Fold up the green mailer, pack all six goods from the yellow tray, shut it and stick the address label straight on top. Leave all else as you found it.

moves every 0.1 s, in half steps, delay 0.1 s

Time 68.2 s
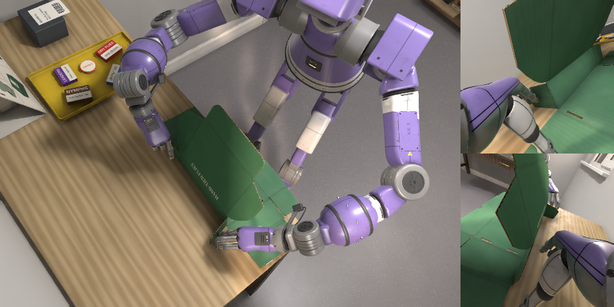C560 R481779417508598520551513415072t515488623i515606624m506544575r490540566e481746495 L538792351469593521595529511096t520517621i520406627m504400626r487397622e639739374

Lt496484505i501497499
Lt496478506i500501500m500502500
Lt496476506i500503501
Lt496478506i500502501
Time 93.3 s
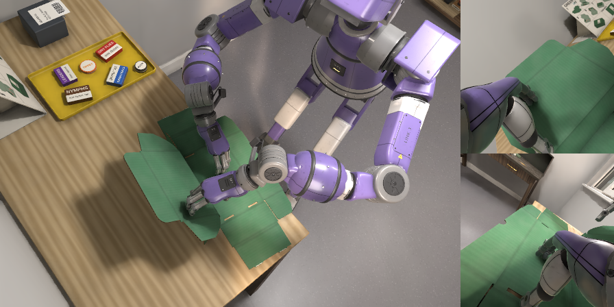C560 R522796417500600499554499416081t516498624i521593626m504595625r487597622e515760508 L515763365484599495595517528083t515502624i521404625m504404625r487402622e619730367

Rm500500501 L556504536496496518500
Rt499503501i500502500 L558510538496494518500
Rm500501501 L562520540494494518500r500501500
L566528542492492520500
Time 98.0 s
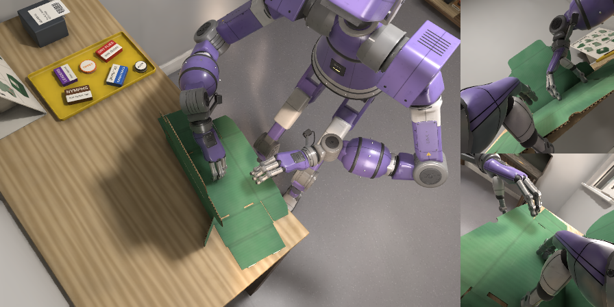C560 R520796411500600498554498416083t515497624i521596626m504595625r487597622e514760502 L558793401436570470564571529083t515502624i521404625m504404625r487403622e675763400

L488460492
Rm499507501 L482460490
L476460486t500494501
Rt497502500 L468462482504500494500t501492502
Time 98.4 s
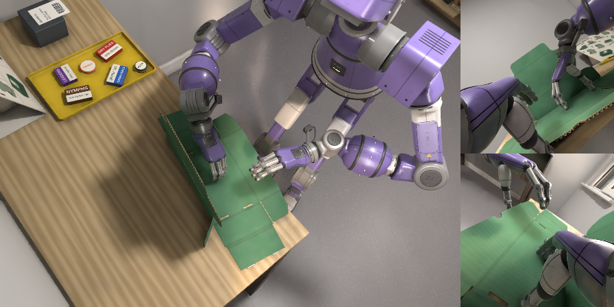C560 R519796411500600498553499416083t515498625i521596626m503595625r487597622e514760502 L556784400436571470564571530089t514508623i521404625m504404625r487403622e674762397

L454466480510500482500t501491502e440490452
Rm501506501 L444474478512500474500t502489502e418488444
L436482474512500470500t502488502e408486448
Rt497501500 L436494474514500470500t503488502e406484458
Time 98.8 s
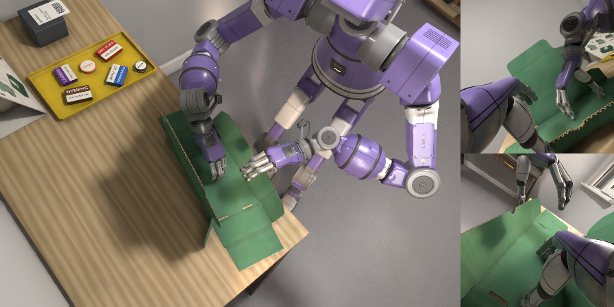C560 R519796411500600498553499415083t515498625i521596626m503596626r487597622e514760502 L547778396445579474572561533089t514508623i521404625m504404625r487403622e662760388

Rm502506501 L434506472514500472500t503488502e408482466
L438516474514500472500t503488502
Rt497500499m502506500 L444524478514500470500t503489501
L454528482512500472500t504490501
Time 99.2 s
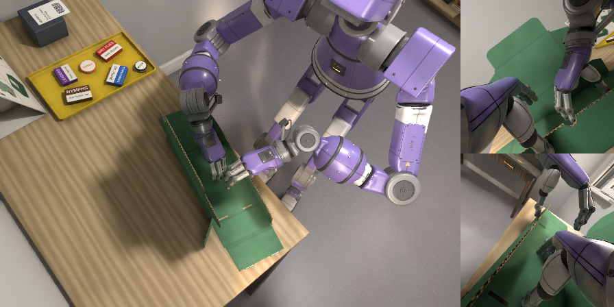C560 R519796411500600498553499415083t515499625i521596626m503596626r487597622e514760502 L535779391464592483583540538084t514503624i521404625m504404625r487403622e643757380

Rm502506500 L466528486512500474500
R502522504 L486516494512498476500t504495502i500498500m500497500r500498500
L508498504510494478500t503497502
L526492512510490480500t503501501i500496500m500496500r500496500
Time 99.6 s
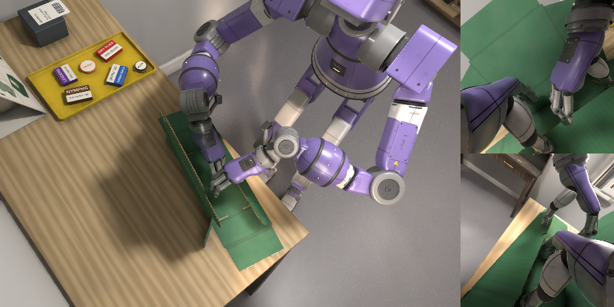C560 R519796411500600498553499415083t515498624i521596626m504596625r487597622e514760502 L530783389483598492589518541081t515499625i521403625m504403625r487403622e631753378

L536496516510490482500t502503500i500496500m500497500r500496500
Rt496499501m502505501 L536506514508492484500t501506499i500496500m500495500r500495500
L532516512508492482500t500507499i500497500r500496500e500496498
L532530514508494484500t500508498i500497499m500496500r500496500
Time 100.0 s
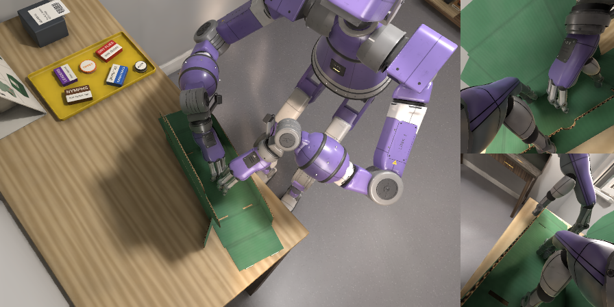C560 R519796411500600498553499415083t515499624i521596626m504597625r487597622e514760502 L537782392497600498588504547090t517503625i521398625m504398625r487398622e629752378

Rm502504501 L534548518506498488500t499507498m500497500r500497500
L524552514504500492500t499505498i500497499
Rt496498499 L498536498
Rm501503501 L482524490t499501500
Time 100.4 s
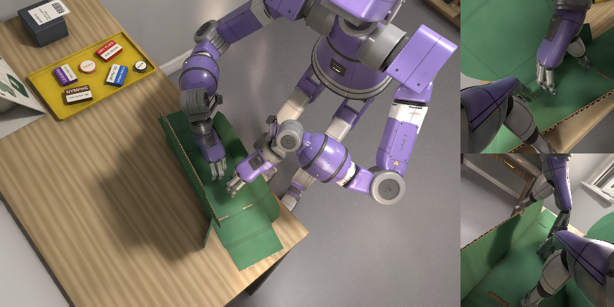C560 R519796411499600499553499415083t515499625i521596626m504597625r487597622e514760502 L544790396506600503587494549096t517513623i521397625m504394625r487393622e632754379

L486522494
L496522498t500497501
L498526498t500496501
Rt497498499 L500522498t500496501
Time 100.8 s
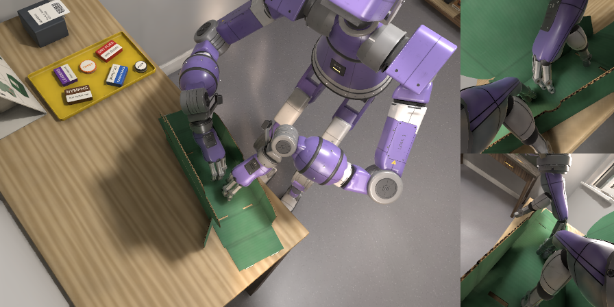C560 R519796411500600499553499415084t515498625i521596626m504597625r487597622e514760502 L542795395506600503587494549096t515515622i521394624m504394625r487393622e631755380

Rm501502502
Lm500497501
Rt497498499 Lt499498501
Rm501501501
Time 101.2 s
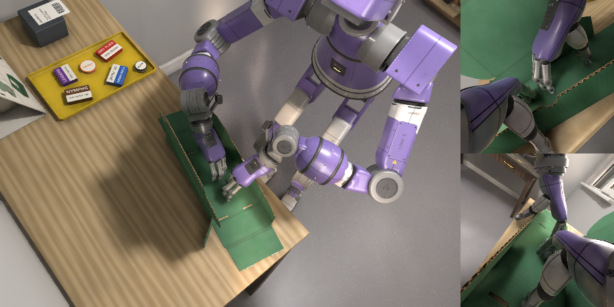C560 R519796411500600498553498415084t514497624i521596626m504597626r487597622e514760502 L541795395503600501587497549096t515512623i521394624m504396624r487393622e632756381

R500510504t498494500i500504500m502506501r500504500 L500518498m500496501
R500488504t498493500 L500520498
R490472520502500498500t501501500i500498500m502501500r500499500 L502520498t501501500m501495502
R466470548496504498500t503506500i500496500m500496499 Lm501493501
